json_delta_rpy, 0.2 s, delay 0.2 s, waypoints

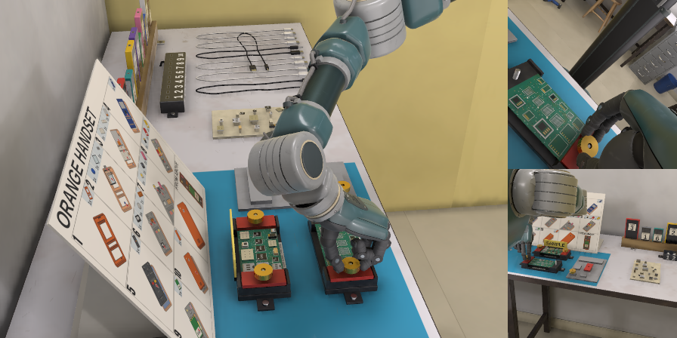R 448 112 45, 0 0 -100, -97 -24 0, 18, tips 16 30 124, 24 62 125, 6 64 124, -10 40 63, -21 39 57. Base. Camera 631 740 616, -7 -84 -54, -100 9 -2

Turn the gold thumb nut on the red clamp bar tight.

{"arm": {"position": {"x": -1.2, "y": -1.2, "z": 0.8}, "rotation": {"roll": -0.1, "pitch": 0.0, "yaw": -53.4}, "grip": 0.04, "thumb": {"thumb_x": -0.5, "thumb_y": 8.6, "thumb_z": -2.3}, "index": {"index_x": -1.0, "index_y": -3.4, "index_z": -0.4}, "middle": {"middle_x": -0.2, "middle_y": -4.1, "middle_z": -1.3}, "ring": {"ring_x": 0.1, "ring_y": 0.2, "ring_z": -4.8}, "little": {"little_x": 0.1, "little_y": 0.8, "little_z": -3.7}}, "base": {"forward": -0.6, "left": -0.8, "turn_left": 0.0}}
